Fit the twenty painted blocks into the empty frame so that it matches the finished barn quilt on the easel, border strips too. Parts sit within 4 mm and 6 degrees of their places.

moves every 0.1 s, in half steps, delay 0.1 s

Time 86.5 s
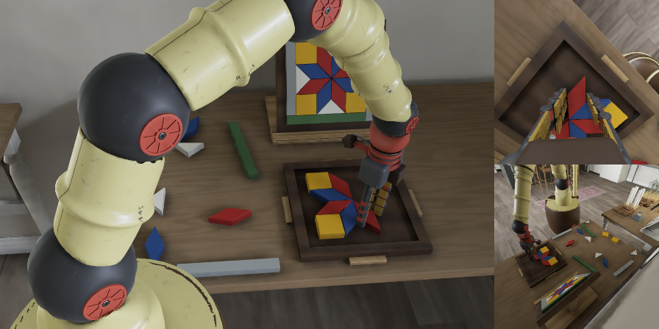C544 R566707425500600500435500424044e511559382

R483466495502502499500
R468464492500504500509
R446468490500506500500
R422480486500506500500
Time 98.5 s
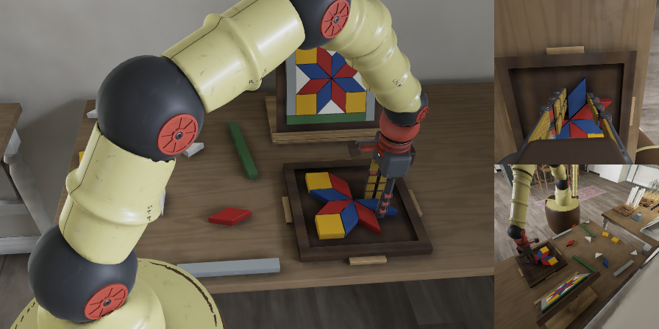C544 R573707433500600500507500400044e514563386

hold
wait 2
R497486497
R496476498
R486466498500498500500
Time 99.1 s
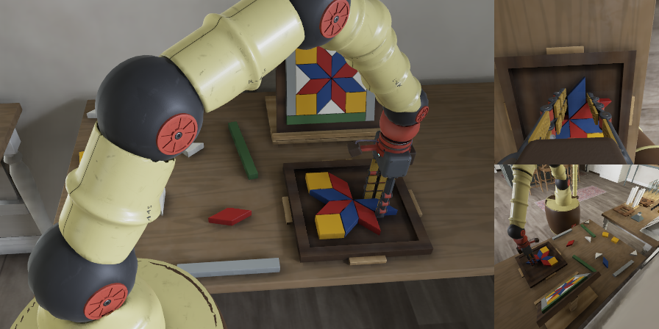C544 R573706433500600500507500400044e514563386

R469466497500494500509
R444470494500488500500
R421478494500484500500
R407486493500484500500
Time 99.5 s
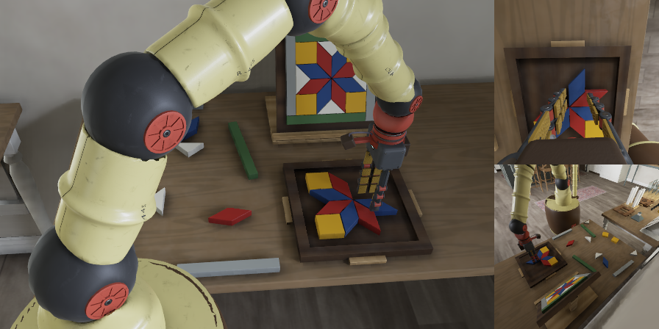C544 R566700433500600500512500401044e508557384

R400494494500482500500
R397496493500482503500
R397496493500482503500
R398496492500482503500
